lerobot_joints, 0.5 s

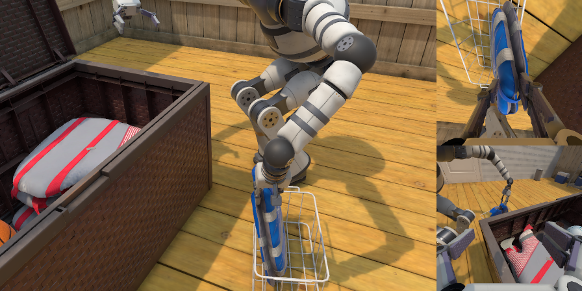R joints 124 52 105 77 146 83 -85, 510 -151 653, -20 88 -43, 96 26 9, 120. L joints 129 84 48 84 124 57 51, 309 451 324, -13 -40 -91, 95 -32 0, 39. Torso joints 125. Camera 700 1130 1010, -28 -78 -56, -94 35 -1
{"right_j1.pos": 124.1, "right_j2.pos": 52.2, "right_j3.pos": 105.0, "right_j4.pos": 76.6, "right_j5.pos": 146.2, "right_j6.pos": 83.5, "right_j7.pos": -85.2, "right_grip.pos": 100, "left_j1.pos": 128.6, "left_j2.pos": 83.7, "left_j3.pos": 48.0, "left_j4.pos": 83.8, "left_j5.pos": 123.8, "left_j6.pos": 56.9, "left_j7.pos": 50.9, "left_grip.pos": 33, "t1.pos": 124.7}

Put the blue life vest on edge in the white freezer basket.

{"right_j1.pos": 124.1, "right_j2.pos": 52.2, "right_j3.pos": 105.0, "right_j4.pos": 76.6, "right_j5.pos": 146.1, "right_j6.pos": 83.4, "right_j7.pos": -85.1, "right_grip.pos": 100, "left_j1.pos": 126.2, "left_j2.pos": 81.3, "left_j3.pos": 47.2, "left_j4.pos": 81.7, "left_j5.pos": 126.4, "left_j6.pos": 54.7, "left_j7.pos": 49.1, "left_grip.pos": 25, "t1.pos": 124.6}
